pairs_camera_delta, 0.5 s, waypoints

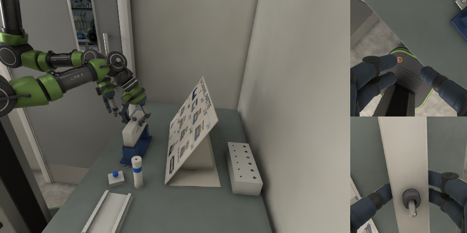R -160 23 788, -8 87 49, -98 -14 10, 31, tips 0 -23 143, 12 25 146, -12 25 146. L -282 -24 902, 6 80 60, 55 47 -69, 26, tips 0 22 145, 12 -21 147, -12 -21 147. Base. Camera 533, 2 -88 -47

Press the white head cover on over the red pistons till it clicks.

R: position x=+0 y=+2 z=+1 grip=-15 thumb thumb_x=+0 thumb_y=+18 thumb_z=-6 index index_x=+0 index_y=-16 index_z=-5 middle middle_x=+0 middle_y=-16 middle_z=-5 | L: position x=+0 y=+0 z=+0 grip=-1 thumb thumb_x=+0 thumb_y=+0 thumb_z=+0 index index_x=+0 index_y=+0 index_z=+0 middle middle_x=+0 middle_y=-1 middle_z=+0 | base forward=+0 left=+0 turn_left=+0.0
